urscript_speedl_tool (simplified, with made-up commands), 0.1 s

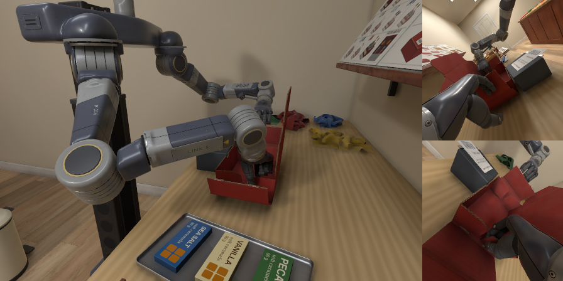R 119 343 566, 15 99 -5, 27 0 96, 0, tips 19 38 124, 27 51 124, 6 48 122, -10 43 56, -22 42 51. L 172 283 865, -12 91 -39, 28 41 87, 53, tips 15 -13 124, 24 -81 125, 7 -80 125, -10 -40 66, -22 -39 60. Base. Camera 378, 0 34 94, 100 1 0

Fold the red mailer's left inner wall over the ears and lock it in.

right: speedl(in_tool([0.000, 0.000, 0.000, 0.00, 0.00, 0.00]), a=5)
right: rq_move(255)
right: set_thumb([0.000, 0.000, 0.000])
right: set_index([0.000, 0.000, 0.000])
right: set_middle([0.000, 0.000, 0.000])
right: set_ring([0.000, 0.000, 0.000])
right: set_little([0.000, 0.000, 0.000])
left: speedl(in_tool([0.000, 0.000, 0.000, 0.00, 0.00, 0.00]), a=5)
left: rq_move(112)
left: set_thumb([0.000, 0.000, 0.000])
left: set_index([0.000, 0.000, 0.000])
left: set_middle([-0.009, 0.000, -0.011])
left: set_ring([0.000, 0.000, 0.000])
left: set_little([0.000, 0.000, 0.000])
set_base([0.000, 0.000, 0.00])
